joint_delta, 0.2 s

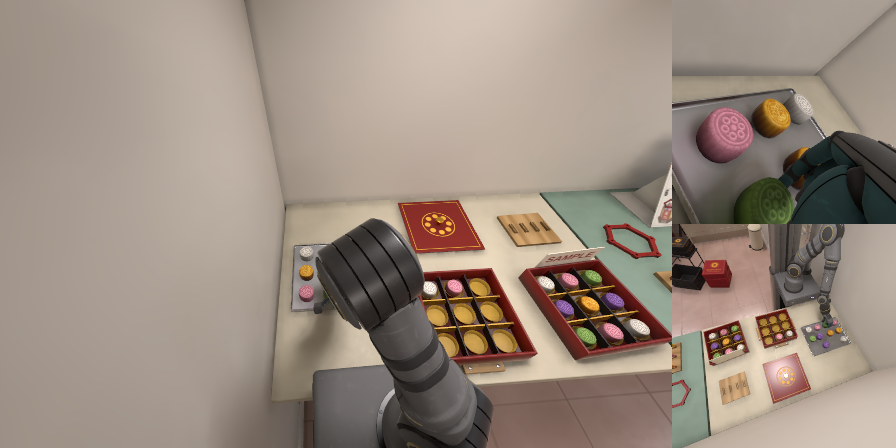R joints -53 28 -31 139 -17 -21 32, 401 136 31, 0 0 -100, 96 27 0, 26, tips 13 13 105, 12 65 106, 5 37 62. Torso joints 581. Base. Head -5 48. Camera 18 153 732, 67 -5 -74, -8 -100 0

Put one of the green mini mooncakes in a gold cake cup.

R500490498502496507498482t502523494i503477494m500500497 E499500
